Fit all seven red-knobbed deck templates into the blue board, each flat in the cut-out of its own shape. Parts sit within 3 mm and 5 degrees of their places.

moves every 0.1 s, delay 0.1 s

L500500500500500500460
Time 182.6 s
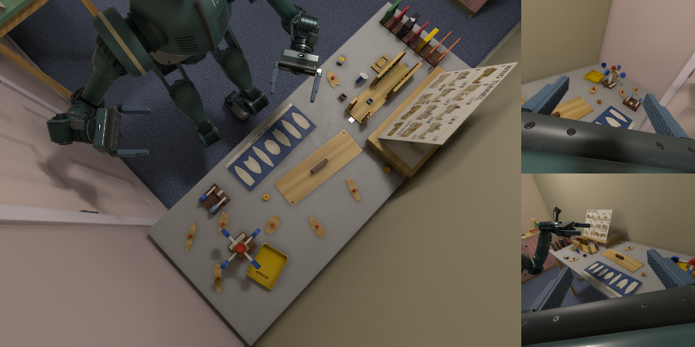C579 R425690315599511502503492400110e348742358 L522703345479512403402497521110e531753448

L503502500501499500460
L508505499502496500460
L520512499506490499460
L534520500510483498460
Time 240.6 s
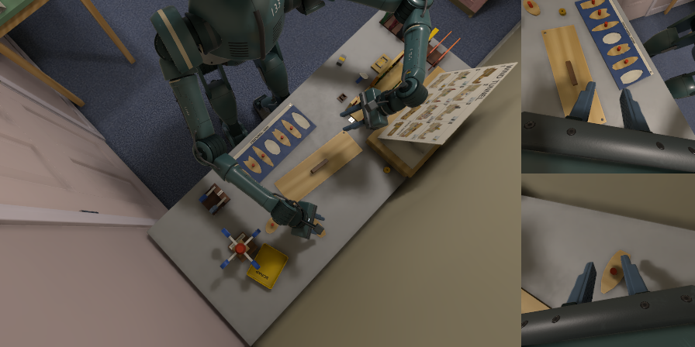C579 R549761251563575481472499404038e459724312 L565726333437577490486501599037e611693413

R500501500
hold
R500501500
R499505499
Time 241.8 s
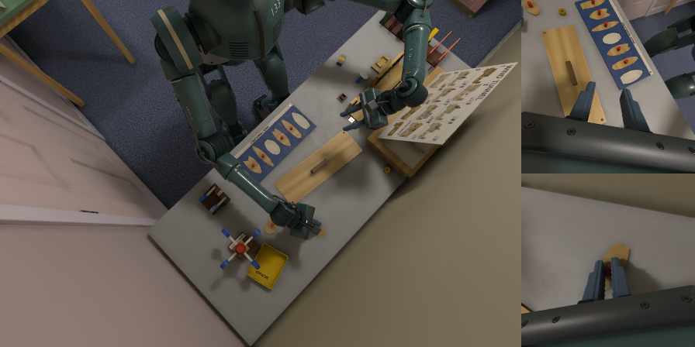C579 R548769250563575480472498404010e460726313 L565726333437577490486501599037e611693413

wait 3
R500495500
R500487501
R500476508
R497472518500499500500
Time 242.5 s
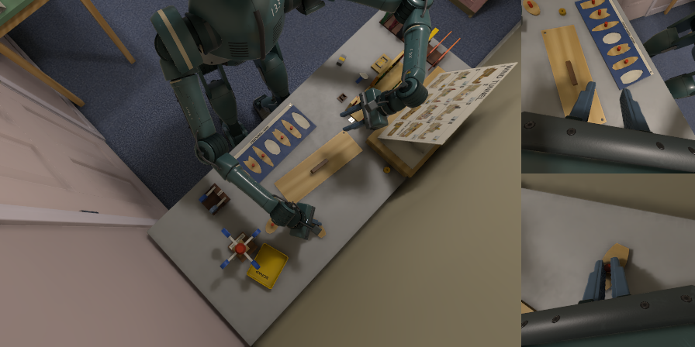C579 R549766250563575480472498404010e459725313 L565726333437577491486501599037e611693413

R495480535500498500500
R493492550500497500500e472523509
R493498559500497500500
R493499562500497500500
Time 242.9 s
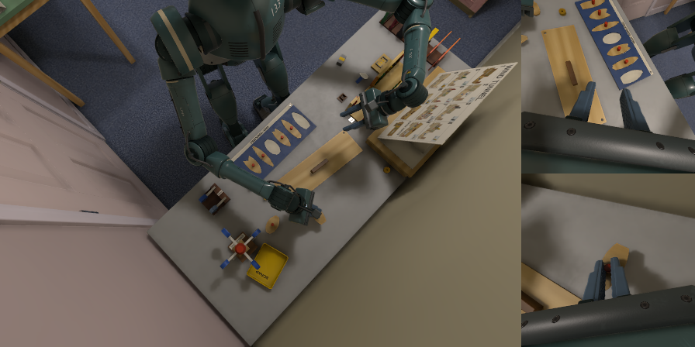C579 R547758265563575481474498403010e449731314 L565726333437577490486501599037e611693413

R492501564501496500500
R492501564501496500500
R493501564500497500500
R493501564500497501500
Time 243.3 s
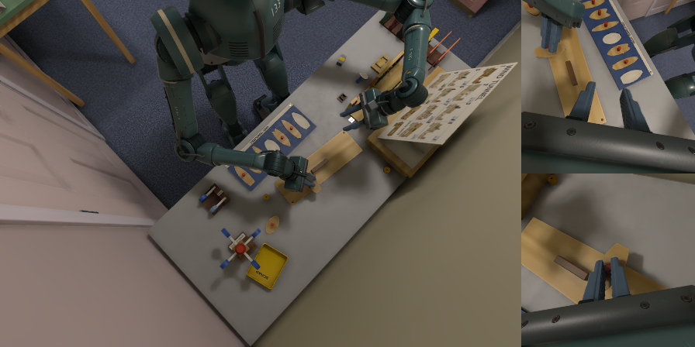C579 R544758293565575485480498402010e439739319 L565726333437577491486501599037e611693413

R493501564501496501500e495517518
R493500564501496500500
R493500564500497500500
R494500562500497500500
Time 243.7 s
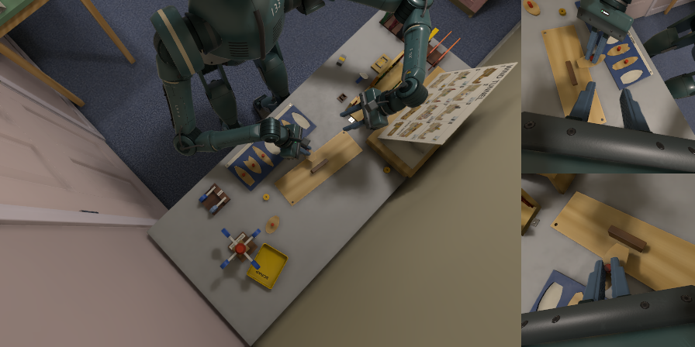C579 R541759322565575489485499401010e436746327 L565726333437577491486501599037e611693413

R494500559500497500500
R494502552500497500500
R496508535
R499513519501498501500
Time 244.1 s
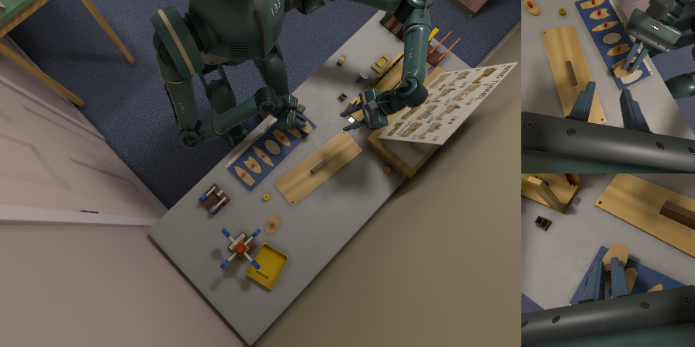C579 R538759348566575491489498401010e438752335 L565726333437577491486501599037e611693413

R500514508
R500513502
R500508500
hold
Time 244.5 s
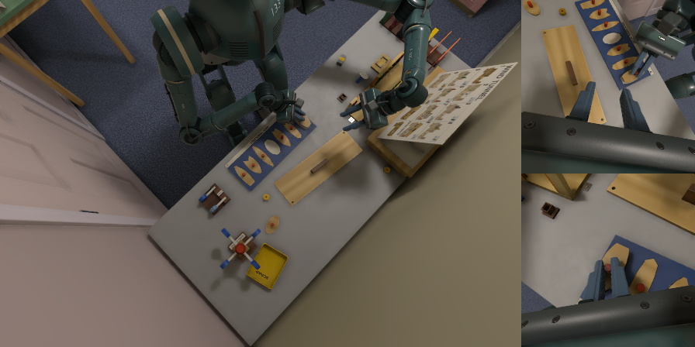C579 R538765353565576493491499400010e437754338 L565726333437577491486501599037e611693413

hold
R499501500
R499503500
R500504500
R500504500
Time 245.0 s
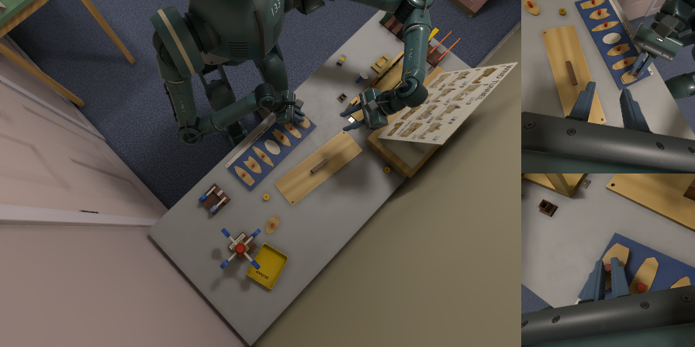C579 R538766353565575493491499400010e436754339 L565726333437577490486501599037e611693413

R499504500
R499504500
R500504500
R500504500
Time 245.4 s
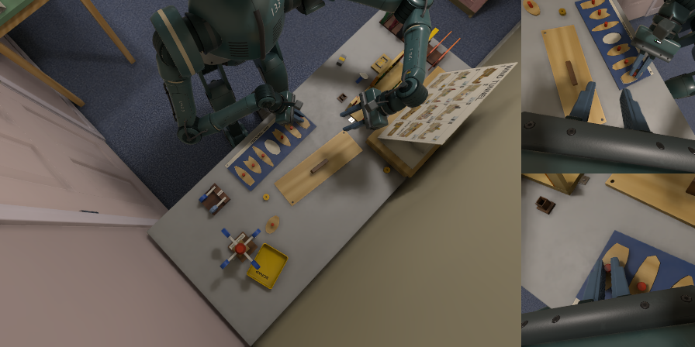C579 R538768353565576493491499400010e435755339 L565726333437577490486501599037e611693413

hold
hold
hold
R500500499500500500510
hold
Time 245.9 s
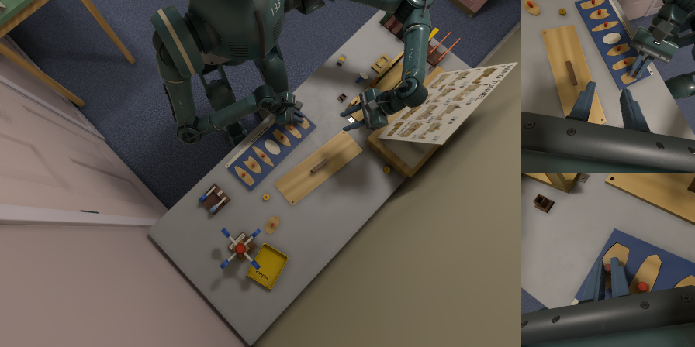C579 R538769353565576493491499400010e434755339 L565726333437577490486501599037e611693413

hold
hold
hold
hold
R500494500500500500518
